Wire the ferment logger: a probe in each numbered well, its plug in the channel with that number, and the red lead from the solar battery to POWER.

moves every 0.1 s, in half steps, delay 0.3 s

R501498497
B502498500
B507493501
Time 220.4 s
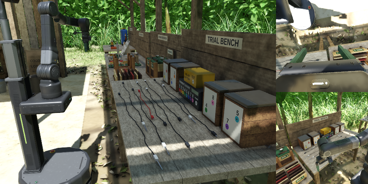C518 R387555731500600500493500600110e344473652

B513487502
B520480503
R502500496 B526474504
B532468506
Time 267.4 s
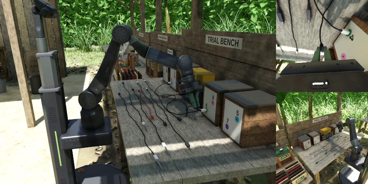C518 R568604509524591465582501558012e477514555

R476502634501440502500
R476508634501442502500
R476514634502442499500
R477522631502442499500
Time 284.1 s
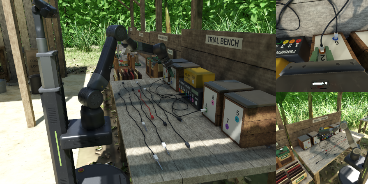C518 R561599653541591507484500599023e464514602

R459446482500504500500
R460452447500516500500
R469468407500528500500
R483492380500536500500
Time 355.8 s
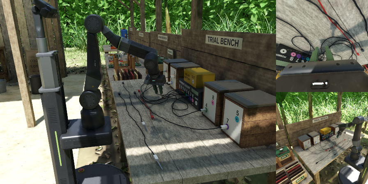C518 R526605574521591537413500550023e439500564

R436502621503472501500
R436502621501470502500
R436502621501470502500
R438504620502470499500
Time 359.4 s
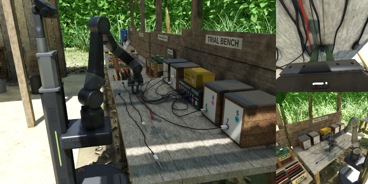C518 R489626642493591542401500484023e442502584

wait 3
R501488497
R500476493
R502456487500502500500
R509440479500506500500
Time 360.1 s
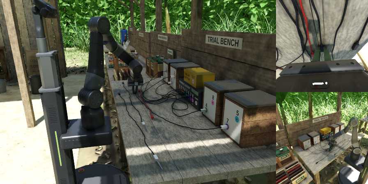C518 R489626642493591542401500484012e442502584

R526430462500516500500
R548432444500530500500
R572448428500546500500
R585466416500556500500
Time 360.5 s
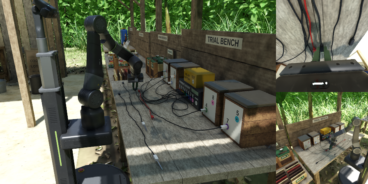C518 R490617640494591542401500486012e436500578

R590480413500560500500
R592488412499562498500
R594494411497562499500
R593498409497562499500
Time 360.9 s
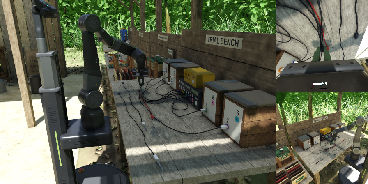C518 R504605625507590542402499517012e430499569

R593504409499562498500
R592510407499562498500
R590518408500562500500
R590524408500560500500
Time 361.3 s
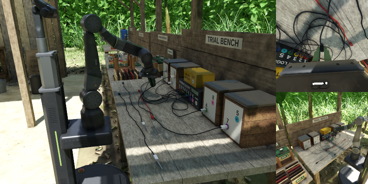C518 R524603606525591534420499559012e434499569

R587530415499556498500
R582534427499550498500
R572534449499538498500
R565530469499524498500
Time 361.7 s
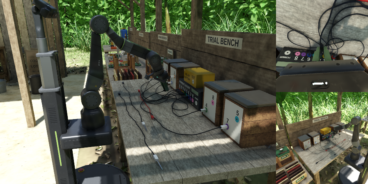C518 R544607586537591520454499589012e446501570

R556524488499512498500
R547520501
R538516506
R532512507
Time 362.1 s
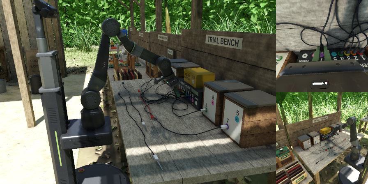C518 R560613574541591508481500598012e461506571

R524506505
R518500503
R514498504
R513498502
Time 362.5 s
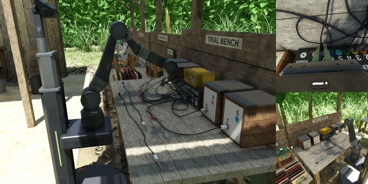C518 R570617575542591507483500599012e470510573

hold
hold
R500500500499502498500
hold
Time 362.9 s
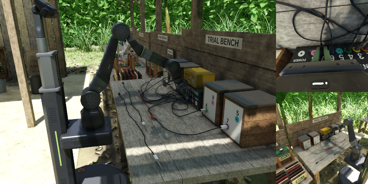C518 R573617575542591507483500599012e473511573

hold
R510500501
R520500502501500497500
R524500502
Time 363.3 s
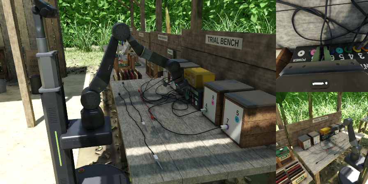C518 R573617575542590507484500599012e473511574

R523500503
R523500503501500495500
R520500502
R509500499500500496500
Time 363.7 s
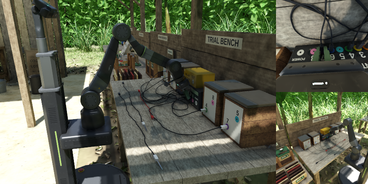C518 R575617576541591507484500599012e474512574

R499500498499500498500
R496500498
hold
hold
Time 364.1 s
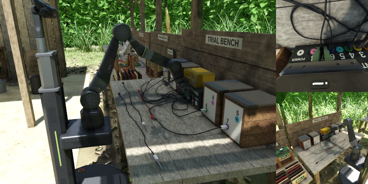C518 R575617576541591507484499599012e475512574

R497498499500500500511
hold
hold
hold
hold
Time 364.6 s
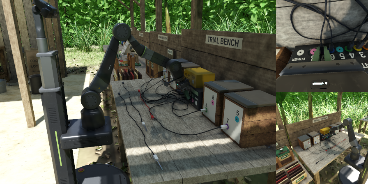C518 R575617576541591507483499599012e474512574

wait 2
R493492500
R485482497
R474464495
R462450490500502500500
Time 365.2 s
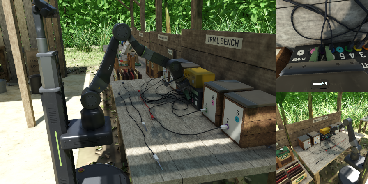C518 R575617576542591507483500599023e474512574

R443446473500514500500
R427452454500528500500
R419472432500542500500
R417494417500554500500
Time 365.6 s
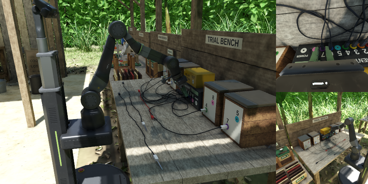C518 R569611574542591507484500599023e466508572

R415504410498558501500
R415504410498560501500
R415504410500562500500
R415506410500560500500
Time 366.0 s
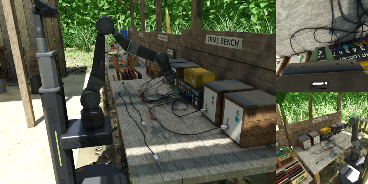C518 R553604560542591495514499599023e450502568

R413506410499560503500
R413506410499562503500
R413506410498562501500
R412504412498560501500
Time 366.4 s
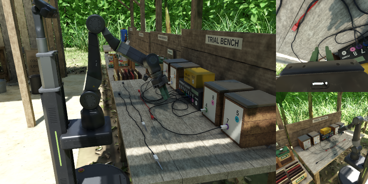C518 R535605541536591477556499583023e439500565

R414506416500558500500
R420510422500554500500
R438522437498544501500
R456532456498532501500
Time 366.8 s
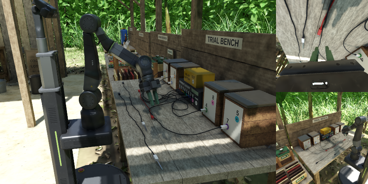C518 R516607522521591464586500550023e433499563

R477532476498518501500
R491524492
R497514499
hold
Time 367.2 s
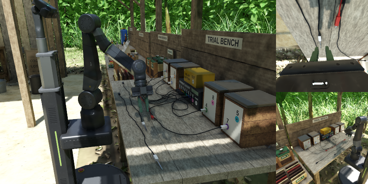C518 R502611508509591459598499519023e434499562

hold
hold
R501504502
R501512502
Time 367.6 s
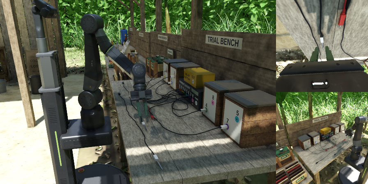C518 R501615507507591458599500517023e436499561

R500524504
R500534504
R502536503
R501534502
R500526500
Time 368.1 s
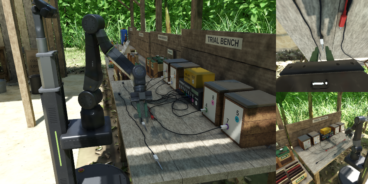C518 R501617507507591458599500517023e439500560

R498516501
R498508501
hold
hold
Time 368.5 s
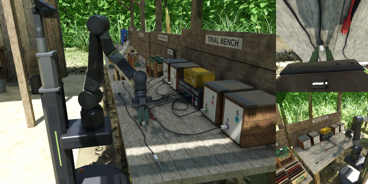C518 R501625507507591458599500517023e446501558

R500498500500500500477
hold
hold
hold
hold
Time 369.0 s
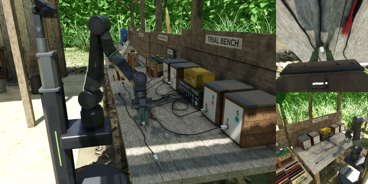C518 R501626507507591458599500517023e447501558

hold
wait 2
R498488504
R500474507
R502452511500498500500
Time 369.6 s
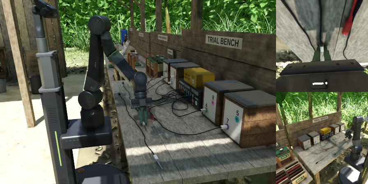C518 R501626507507591458599500517012e447501558

R509436511500492500500
R532428507500474500500
R558432501500454500500
R574450492500442500500
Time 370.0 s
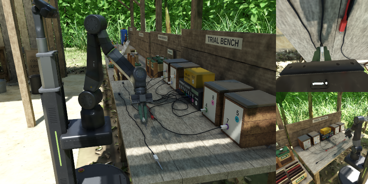C518 R502618509508591458598500518012e441500560

R579468489500438500500
R580476486500436500500
R580476486499436498500
R578478487497436499500
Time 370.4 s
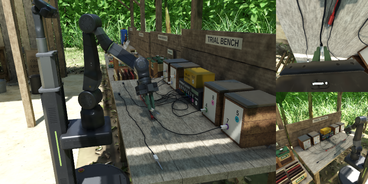C518 R514606508522591464586500551012e434499561

R577478490498436501500
R577476490500436500500
R577478490499436498500
R578480491499438498500
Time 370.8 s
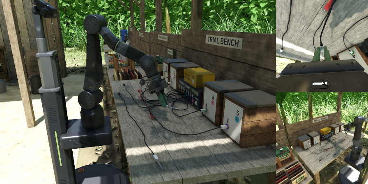C518 R532601506536591478553500585012e441500558

R578482494500440500500
R574490496500448500500
R571498498499460498500
R560506504499478498500
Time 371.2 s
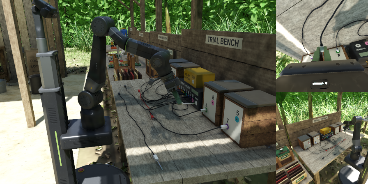C518 R549597504542591497509500600012e452503552

R551512508499492498500
R539514507
R535512508
R526506505
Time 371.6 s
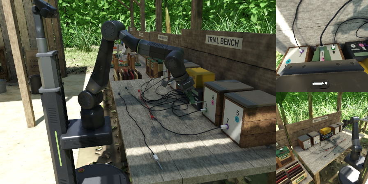C518 R564597504542591507484500599012e465509547

R519502505
R514498504
R512496505
hold
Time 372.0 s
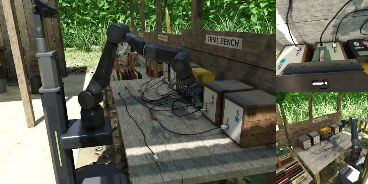C518 R571600505542591507484500599012e472512546

R512498505
hold
hold
R506498503
R496500500500500496500
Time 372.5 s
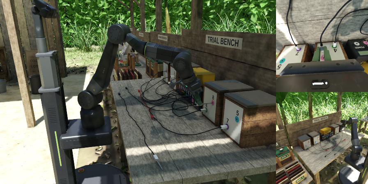C518 R572599505540591507484500599012e474513545

R483498498
R484498500
R497498502
R508498502
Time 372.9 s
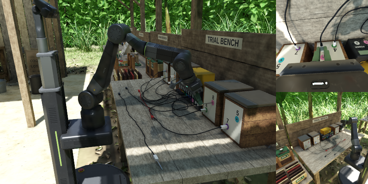C518 R572600505543590507483500599012e473513546

R512498505
R509498504
hold
R501498502
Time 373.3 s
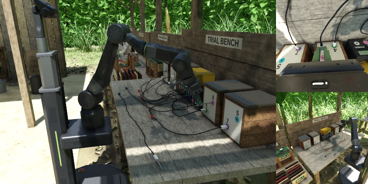C518 R572600505542590507484500599012e473512546

hold
hold
hold
R519498505
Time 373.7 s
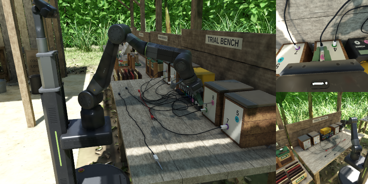C518 R574600505542590507483500599012e474513545

R539498507
R547498510
R544498509
R544498509
R544500509500500493500
